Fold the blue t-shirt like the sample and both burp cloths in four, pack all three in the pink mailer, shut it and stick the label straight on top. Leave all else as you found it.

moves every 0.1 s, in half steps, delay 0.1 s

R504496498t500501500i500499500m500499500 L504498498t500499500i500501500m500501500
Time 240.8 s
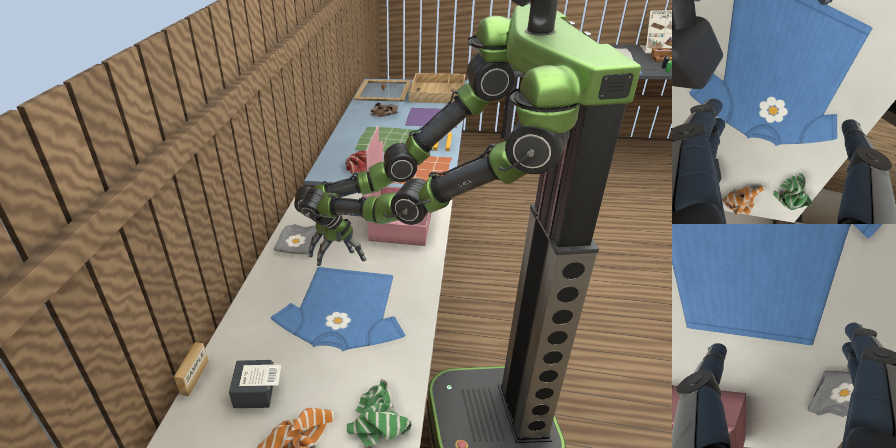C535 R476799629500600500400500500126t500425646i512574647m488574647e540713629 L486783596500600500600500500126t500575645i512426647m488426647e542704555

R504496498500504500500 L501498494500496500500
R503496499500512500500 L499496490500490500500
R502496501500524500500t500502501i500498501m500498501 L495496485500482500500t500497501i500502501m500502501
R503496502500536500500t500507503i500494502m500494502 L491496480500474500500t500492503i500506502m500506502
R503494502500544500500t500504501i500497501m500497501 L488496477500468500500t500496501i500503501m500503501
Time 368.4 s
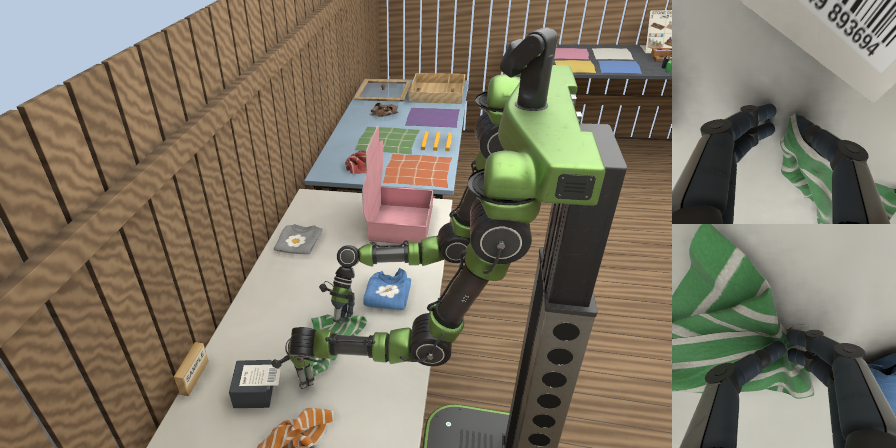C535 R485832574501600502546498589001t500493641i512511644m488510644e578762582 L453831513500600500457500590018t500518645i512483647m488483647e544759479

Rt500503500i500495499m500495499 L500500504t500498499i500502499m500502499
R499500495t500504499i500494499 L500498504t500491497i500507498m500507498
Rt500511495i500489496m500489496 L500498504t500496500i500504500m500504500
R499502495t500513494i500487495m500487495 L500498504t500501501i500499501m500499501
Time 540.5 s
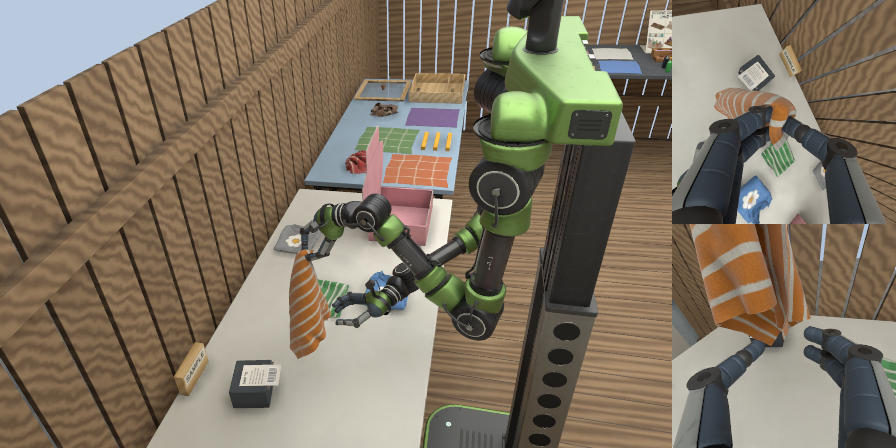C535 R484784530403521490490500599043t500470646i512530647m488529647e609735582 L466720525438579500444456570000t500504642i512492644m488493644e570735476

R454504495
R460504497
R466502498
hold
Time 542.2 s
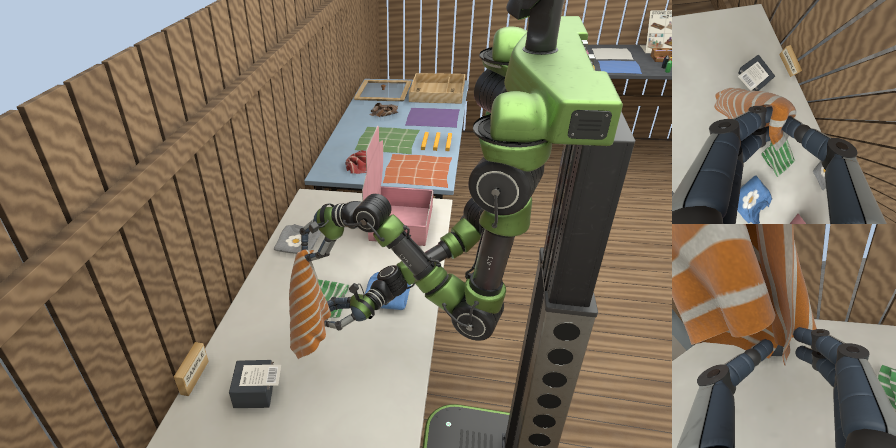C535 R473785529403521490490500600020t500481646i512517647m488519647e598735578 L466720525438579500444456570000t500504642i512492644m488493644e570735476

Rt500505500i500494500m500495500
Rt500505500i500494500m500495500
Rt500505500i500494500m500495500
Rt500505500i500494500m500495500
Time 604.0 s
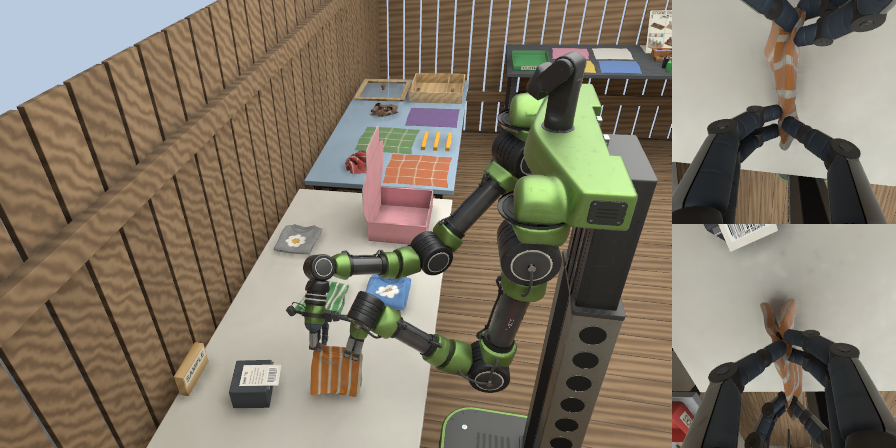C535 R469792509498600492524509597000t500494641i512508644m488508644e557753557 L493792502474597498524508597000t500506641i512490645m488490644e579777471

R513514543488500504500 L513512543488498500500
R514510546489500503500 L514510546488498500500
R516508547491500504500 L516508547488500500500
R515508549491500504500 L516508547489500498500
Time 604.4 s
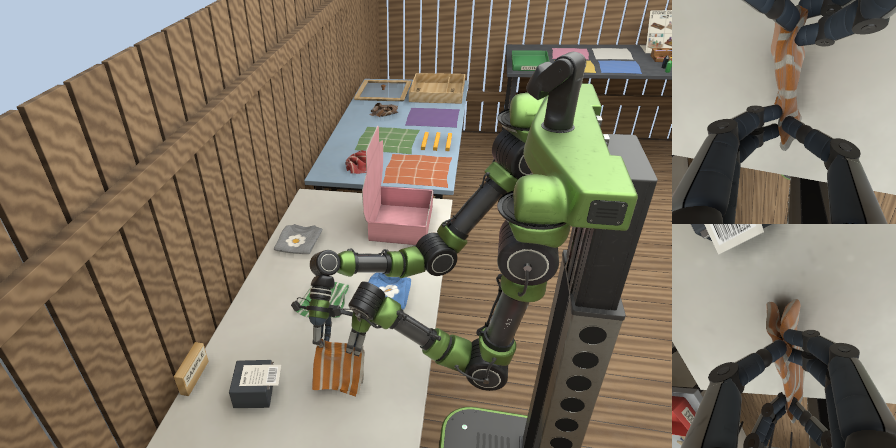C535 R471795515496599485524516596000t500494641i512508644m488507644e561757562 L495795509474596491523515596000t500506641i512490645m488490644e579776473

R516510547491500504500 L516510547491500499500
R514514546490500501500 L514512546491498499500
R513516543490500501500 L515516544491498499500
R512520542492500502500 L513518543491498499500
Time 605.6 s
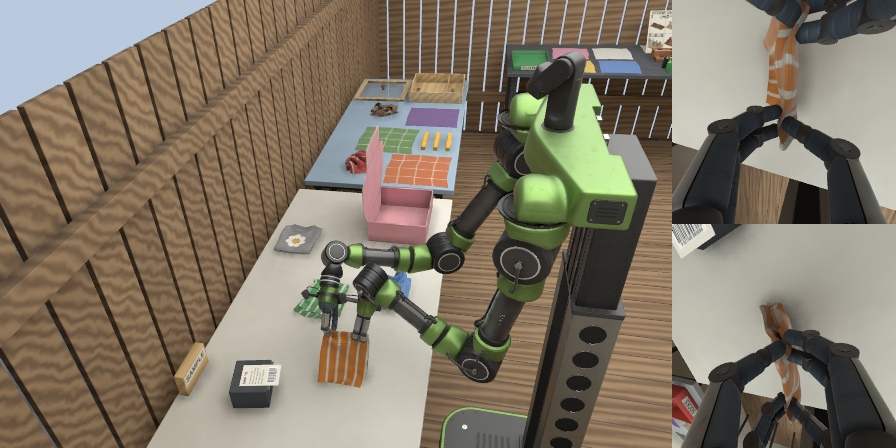C535 R475801530493596474523527593000t500494641i512508644m488507644e568763571 L499801524477595478522527594000t500506641i512490645m488490644e576776478

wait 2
R504504505497500501500 L504504505497500501500
R505510510 L507510511496500502500
R506520520495500501500 L508520521493498503500
R508526526492500502500 L509526527492498502500
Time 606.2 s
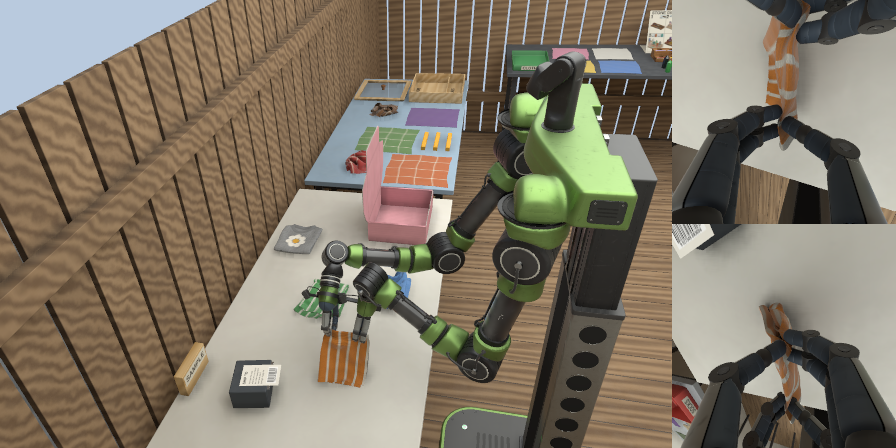C535 R475802531493596473523528593000t500494641i512508644m488507644e569764571 L499802525476595478522528594000t500506641i512490645m488490644e576776478

R509532531489500503500 L512530531489498503500
R510534534488502504500 L511532532489500503500
R510534534488502504500 L513534533491500504500
R511534532489500503500 L513534533491500504500i500517492
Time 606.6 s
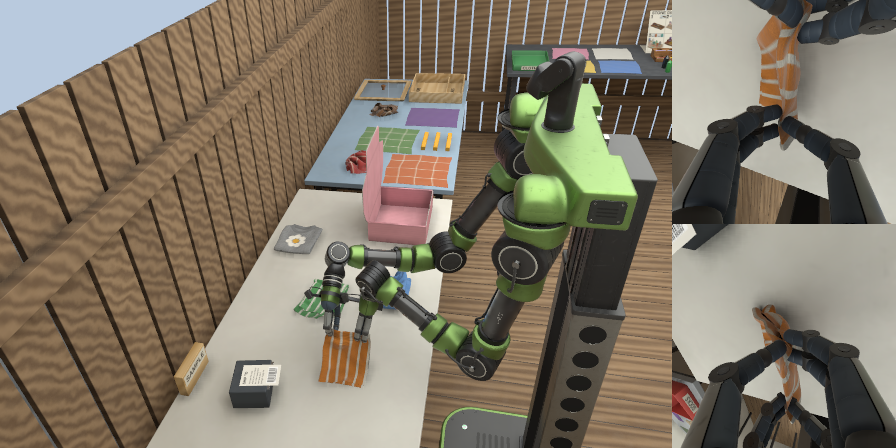C535 R476807536492594467523534591000t500494641i512508644m488507644e572766575 L500807530475593471520534592000t500506641i512490645m488490644e576775480

R511532532489500503500 L513534533491500504500
R511532532489500503500 L513532533489500503500
R510532534489500503500 L511532532489498503500
R510532534489500503500 L513532533489498503500
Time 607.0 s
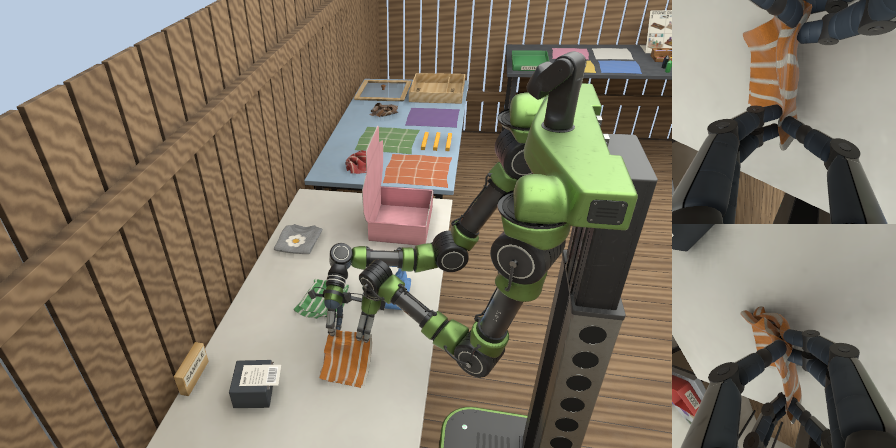C535 R478813542490591461522540589000t500494641i512508644m488507644e574767577 L502813536474590466520540590000t500506641i512490645m488490644e575775483

R511534532489500503500 L513534533491498504500
R511534532491500504500 L513534533491500504500
R511534532491500504500 L513534533490500505500
R510532534489500503500 L513532533488500504500
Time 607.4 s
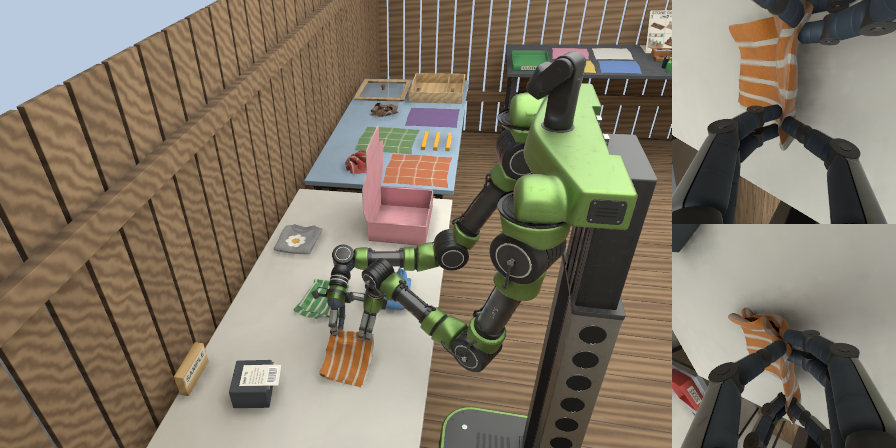C535 R479819547489589455522546586000t500494641i512508644m488507644e575767580 L503819541473587460518545587000t500506641i512490645m488490644e574774487

R511530535489500503500 L511532535489500503500
R510528537488500504500 L511530535489500503500
R511528535491500504500 L511528535492498502500
R511528535492500502500 L513526536492498502500m500513494
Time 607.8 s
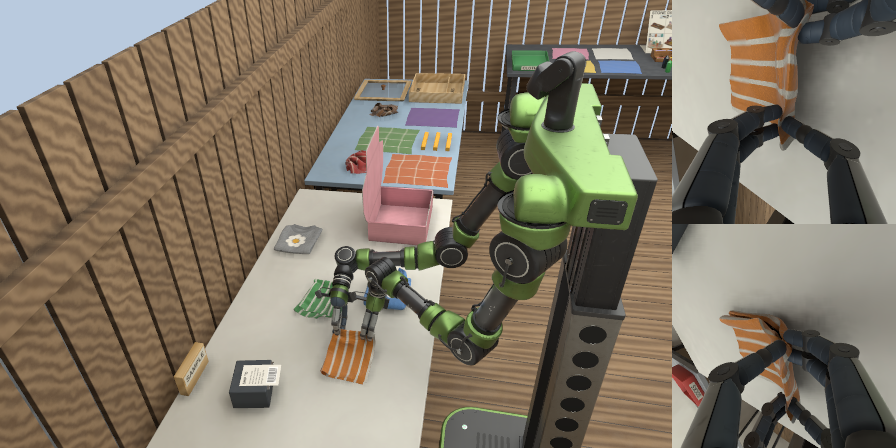C535 R481824553487585449521552583000t500494641i512508644m488507644e575767583 L504824547471584454517552584000t500506641i512490645m488490644e572773492

R510522530493500503500i500487494 L512520531493500503500
R508516526 L510516525
R505508515497500501500
hold
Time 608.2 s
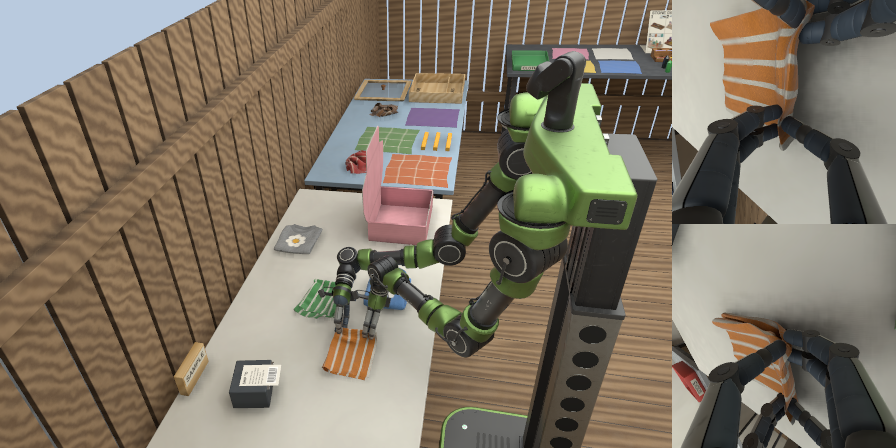C535 R482828558486583446520555581000t500494641i512508644m488507644e574766585 L506827552470582451516555582000t500506641i512490645m488490644e571771495

L502500501
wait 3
Rt500514493i500488495m500488494 L503498499t500489495i500513494m500510496
R502496501t500504498i500496498m500496498 L503496499t500491496i500512495m500508497
R502494501t500494503i500504502m500504502 Lt500495499i500508497m500505498
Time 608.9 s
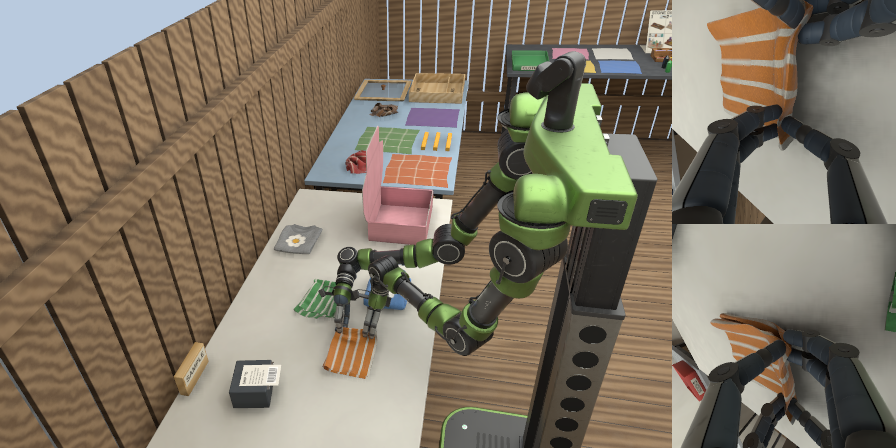C535 R482828559487583446520556581000t500494641i512508644m488507644e574766585 L506828553470582451516555582000t500506641i512490645m488490644e571771496

R502494501t500488504i500509502m500509502 L503496499t500505502i500499499m500498500
R502494501t500486504i500510502m500511502 L502494501t500512504i500494501m500493502
Rt500491502i500507501m500507501 Lt500513504i500492501m500493502
R503496499t500494500i500505500m500505500 L502494501t500512503i500491502m500492502
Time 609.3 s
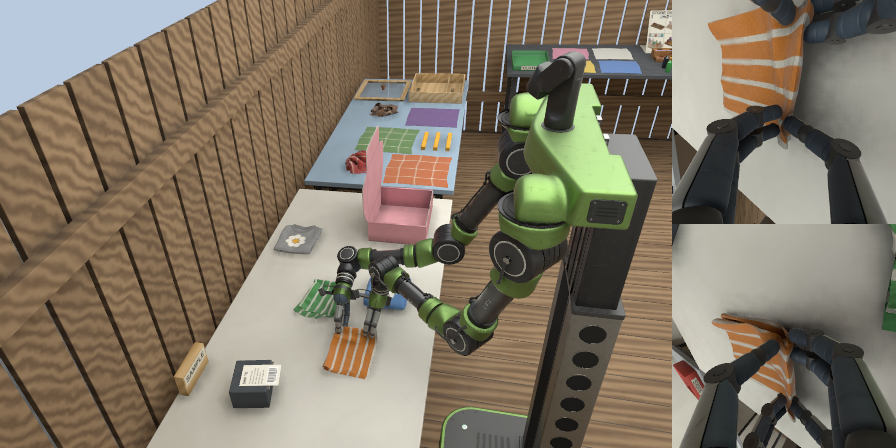C535 R482827559487583446520556581017t500482645i512516646m488516647e574766586 L506827553470582451516555582010t500513644i512487646m488486646e571771496

R503496499t500496500i500504500m500504500 L502496501t500506501
R504494500t500496500i500504500m500504500 L502494501t500505500i500495500m500495500
R503494502t500496500i500504500m500505500
Ri500504500m500504500 L502494501t500504500i500495500m500495500
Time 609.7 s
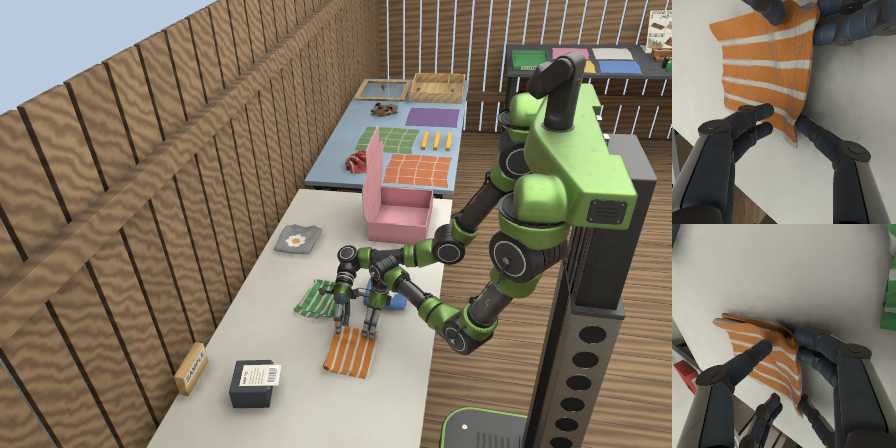C535 R482827559487583446520556581027t500477645i512521646m488521647e575766586 L506827553470582451516555582026t500522646i512479647m488479647e571771496

R502496501t500497500i500504500m500504500
Rt500496500i500504500m500504500 L502496501t500504500i500495500m500495500
R502494501t500497500 L502496501
L502496501
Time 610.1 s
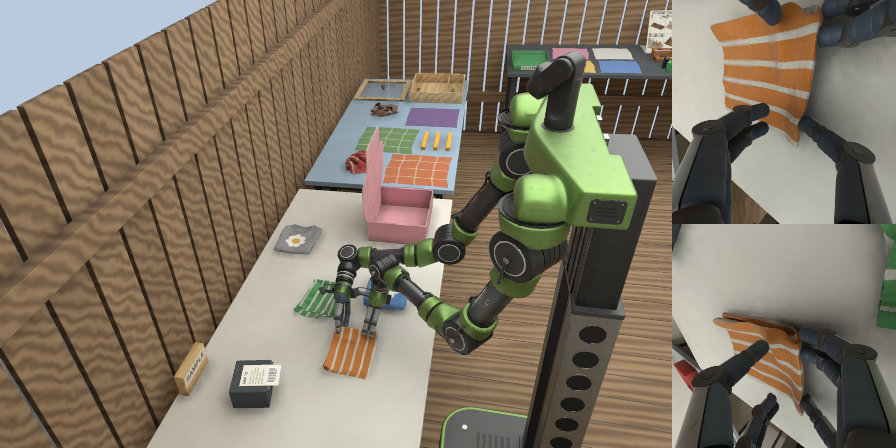C535 R482827560487583446520556581036t500473645i512526646m488526647e575766586 L506826554470582451516555582035t500526646i512474647m488474647e571771496

R502492501 L503492502
R504482505507500500500 L504482505507500497500
R505470508515500498500 L503470507515500495500
R507454511525502494500 L504454505526500492500
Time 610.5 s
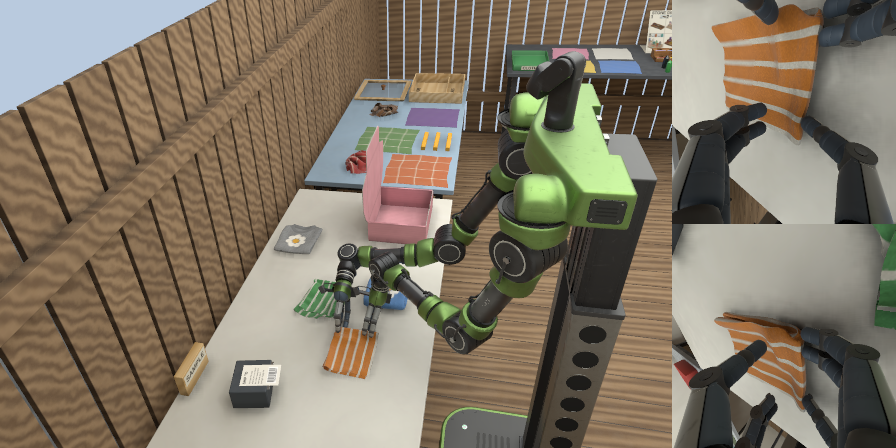C535 R482825561487584447520554582038t500472645i512527646m488527647e576767585 L507824555471583452517553583038t500528646i512473647m488473647e571771496

R508442514531502491500 L503442502533500492500
R508436514533506492500 L501438494535498493500
R510438515530508493500 L499438483533496496500
R511442513526510495500 L497444470530492497500
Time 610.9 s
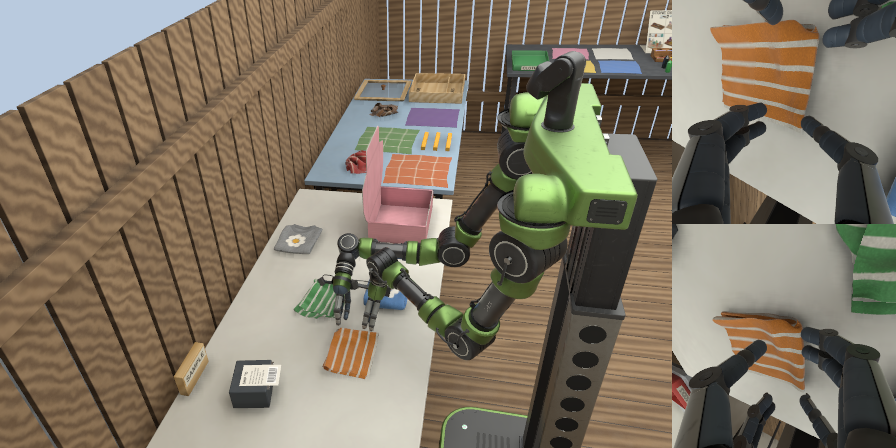C535 R484816564489592463524539589038t500472645i512527646m488527647e579769583 L507816555474591468518537591038t500528646i512473647m488473647e573773490

R509444512524512496500 L495446457529492499500
R510450511523512497500 L492450444527490498500
R510454511521512496500 L489454430527490498500
R509458508523510497500 L486460415527490498500
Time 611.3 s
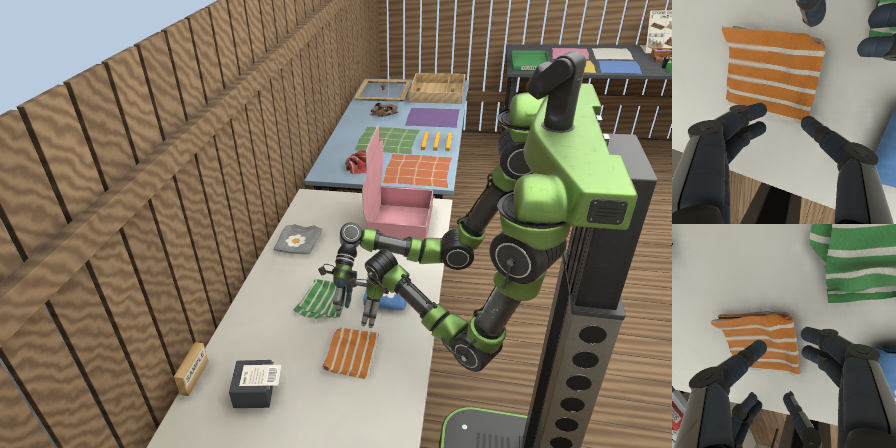C535 R485808566489597477530526592038t500472645i512527646m488527647e581770582 L506807548476596482514521597038t500528646i512473647m488473647e576775482

R509462505521510496500 L485464405527490498500
R508470502519508495500 L485472409524492498500
R507478500515508498500 L487480424519494500500
L494490452
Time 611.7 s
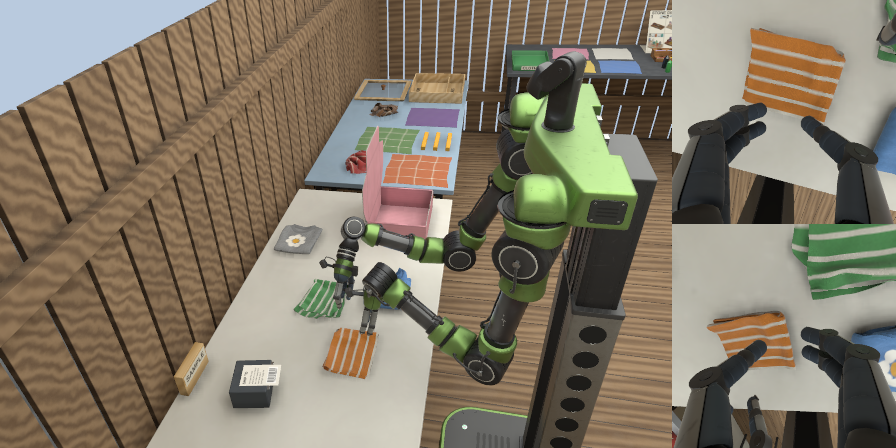C535 R486802567490599488536514592038t500472645i512527646m488527647e581770580 L503802534478598496509506599038t500528646i512473647m488473647e582777474

L498496476504498500500
hold
hold
hold
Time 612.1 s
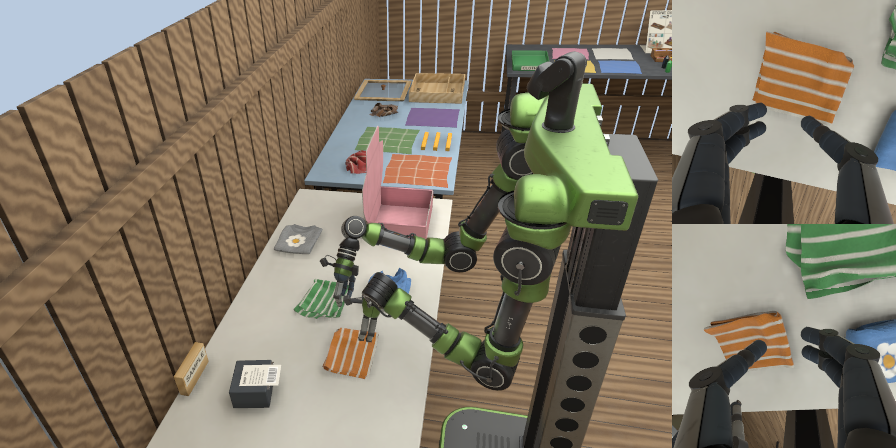C535 R486801568490599492537511592038t500472645i512527646m488527647e581770580 L503801530478598499508502600038t500528646i512473647m488473647e584777473

hold
hold
hold
R501500498
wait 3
R510494506502504501500 L501500479t500501500
R523490516501508503500 L500500453501502503500t500502500i500499500m500499500
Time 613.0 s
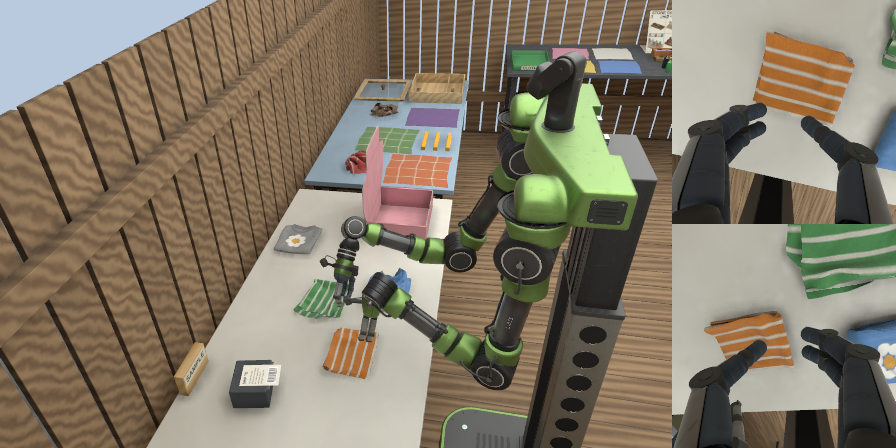C535 R486801568490599492538511592038t500472645i512527646m488527647e582770580 L503801529478598499508502600038t500528646i512473647m488473647e584777473

R537484532501512505500 L499502420501504505500
R550480542503518507500 L501504395503508507500i500498500m500498500
R554478549504520509500 L499506382503508507500
R557478553504522509500 L499506378503508507500t500501500i500498500m500498500
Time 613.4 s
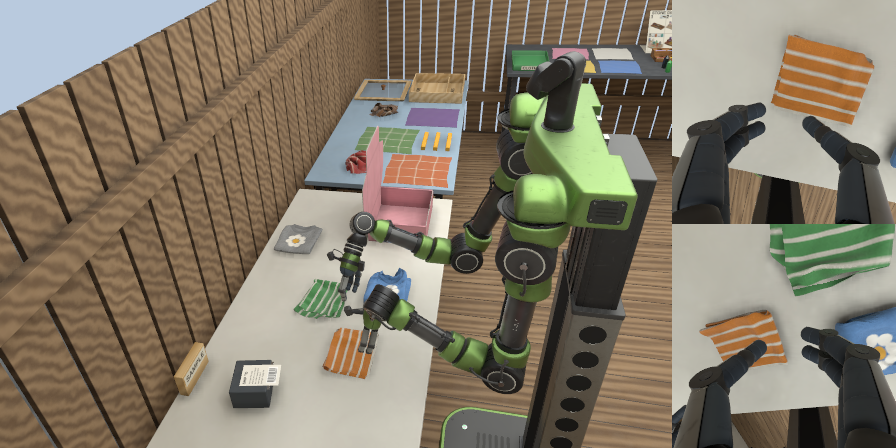C535 R493798574486599494545512588038t500472645i512527646m488527647e590773580 L502802514475597502511501599041t500530646i512471647m488471647e591777469

R557480556504522509500 L499506382502508508500
R556480558504522509500 L499508387500508507500t500502500
R556482558504522509500 L497508393500508507500i500499500m500499500
R555482559504522509500 L498508398500508507500t500502500i500498500m500498500
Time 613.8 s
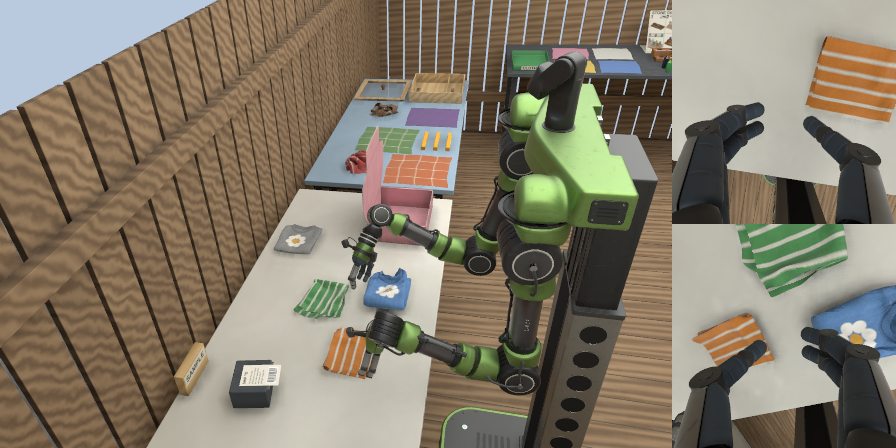C535 R501795582481598497554513583038t500472645i512527646m488527647e598775580 L502803497472596504515500599044t500531646i512470647m488470647e596777468

R555482559504522509500 L499508406502508508500
R557484560504522509500 L499508413502508508500t500502500i500498500m500498500
R556486562504522509500 L500508423502508508500
R556488562504522509500 L498510433501508505500t500502500i500498500
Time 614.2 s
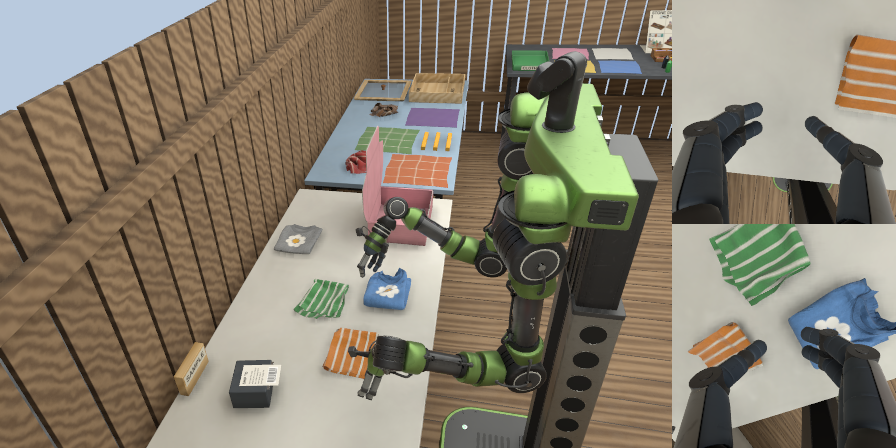C535 R510792594474597502564515575038t500472645i512527646m488527647e610777579 L501804480467594508521499598048t500533646i512468647m488468647e598777470

R555490564504522509500 L498510445501508505500i500499500m500499500
R555492564505522508500 L496510456501506505500i500499500m500498500
R554494565503520507500 L497508466501504505500i500499500
R553496567501520505500 L495510474t500501500
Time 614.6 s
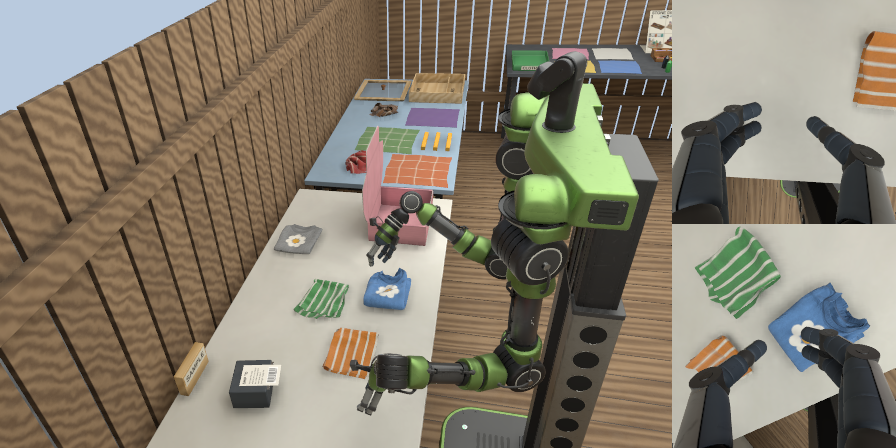C535 R519791605470595507572518567038t500472645i512527646m488527647e618777576 L501806472464593510524499597050t500534646i512467647m488467647e597777471

R553496570500518504500 L495510478499502502500i500499500
R552496572500518504500i500501500 L495510481t500502500i500498500m500499500
R552496572498518503500 L497510482
R552498572498518503500 L497512482m500498500
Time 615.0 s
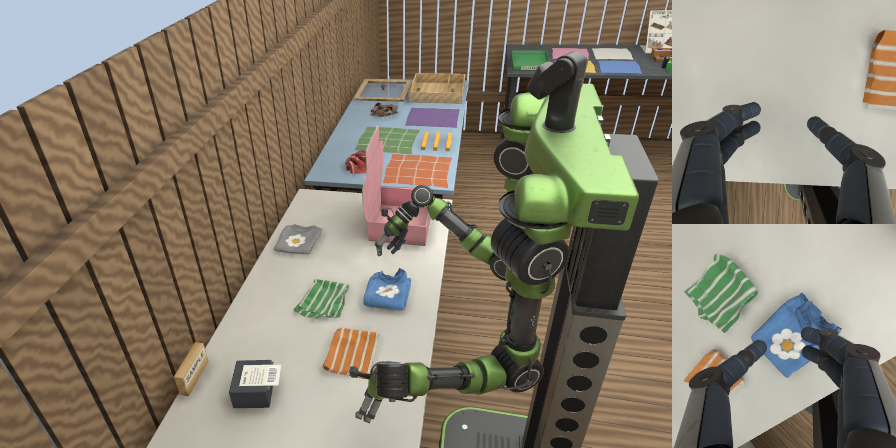C535 R527791617468594510578520559038t500472645i512527646m488527647e621777573 L500808469464593510525499597053t500536646i512466647m488466647e596777471

R554496573500518504500 L499512483
R553498574500518504500 L498512485t500501500i500499500
R553498574500518504500 L499514486
R554498577499518502500t500499500m500501500 L498514487t500502500i500498500m500499500
